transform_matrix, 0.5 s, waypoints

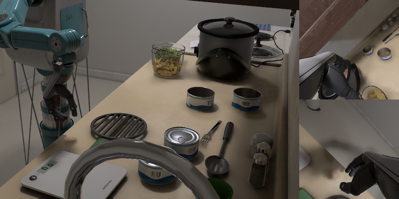R 445 -605 72, 49 2 -87, -87 -3 -49, 29, tips 15 25 124, 21 69 125, 4 68 125. L 570 -1 380, 0 0 -100, -100 0 0, 96, tips 15 12 123, 21 -106 124, 4 -106 125. Camera 987 -1479 573, -28 87 -40, 94 33 4
right matrix: 0.035 -0.869 0.493 0.445 -0.999 -0.029 0.020 -0.605 -0.003 -0.493 -0.870 0.072; gripper: 0.029; thumb: 0.015 0.025 0.124; index: 0.021 0.069 0.125; middle: 0.004 0.068 0.125
left matrix: 0.000 -1.000 0.000 0.570 -1.000 0.000 0.000 -0.001 0.000 0.000 -1.000 0.380; gripper: 0.096; thumb: 0.015 0.012 0.123; index: 0.021 -0.106 0.124; middle: 0.004 -0.106 0.125

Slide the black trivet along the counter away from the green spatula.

right matrix: 0.614 -0.677 0.405 0.479 -0.789 -0.528 0.315 -0.600 0.001 -0.513 -0.858 0.046; thumb: 0.015 0.024 0.124
left matrix: 0.001 -1.000 0.000 0.570 -1.000 -0.001 0.000 -0.001 0.000 0.000 -1.000 0.380
